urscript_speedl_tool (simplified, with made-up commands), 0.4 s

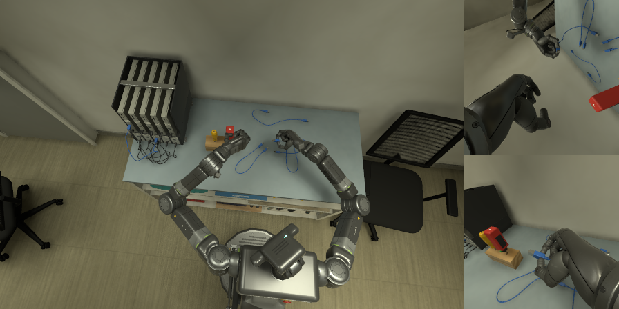R 228 1140 505, -72 69 3, -3 -7 100, 1, tips 17 35 106, 18 56 108, 6 45 63, -10 42 56, -22 42 51. L 25 994 482, -2 37 93, -100 0 -2, 18, tips 17 -24 106, 17 -70 108, 6 -43 74, -10 -40 66, -21 -39 60. Base. Camera 1354, 1 93 36, 100 -1 0

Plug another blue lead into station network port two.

right: speedl(in_tool([0.202, 0.041, -0.135, -0.10, 0.52, -0.03]), a=5)
right: rq_move(255)
right: set_thumb([0.000, 0.000, 0.000])
right: set_index([0.000, 0.000, 0.000])
right: set_middle([0.000, 0.000, 0.000])
right: set_ring([0.000, 0.000, 0.000])
right: set_little([0.000, 0.000, 0.000])
left: speedl(in_tool([0.000, 0.001, 0.000, 0.00, 0.00, 0.00]), a=5)
left: rq_move(207)
left: set_thumb([0.000, 0.000, 0.000])
left: set_index([0.000, 0.000, 0.000])
left: set_middle([0.000, 0.000, 0.000])
left: set_ring([0.000, 0.000, 0.000])
left: set_little([0.000, 0.000, 0.000])
set_base([0.000, 0.000, 0.000])
